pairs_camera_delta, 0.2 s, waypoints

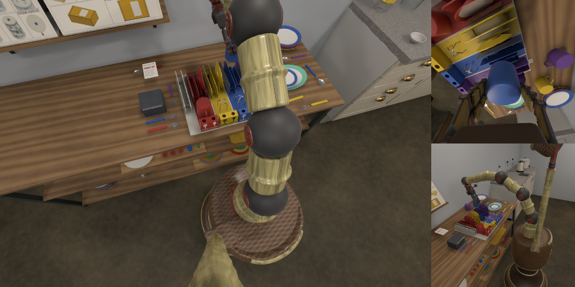R 86 -467 842, 36 38 85, 7 -92 38, 72. Base. Camera 837, 0 -40 -92

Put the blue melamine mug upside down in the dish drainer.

position x=+9 y=+31 z=-10 rotation rx=-0.6 ry=+4.3 rz=+9.7 grip=-9
